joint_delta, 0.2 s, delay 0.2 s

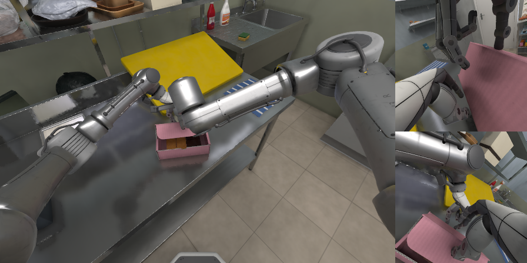R joints 89 32 -95 116 41 -76 107, 601 64 1017, 6 1 -100, 99 15 6, 59, tips 12 14 134, 26 89 135, 7 88 135, -11 43 71. L joints 52 28 -36 75 87 -79 -39, 682 79 917, -19 -10 -98, -17 98 -7, 14, tips 15 -29 134, 16 -71 135, 7 -47 80, -10 -43 71. Torso joints 783. Base. Head 0 49. Camera 135 1 1479, 66 0 -75, 0 -100 0

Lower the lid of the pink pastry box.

R481495482525463480530501t500499500m500501500r500500499 L499501501503502499501503t500501500i499497500m500500500r500500500 B500500500 E501500
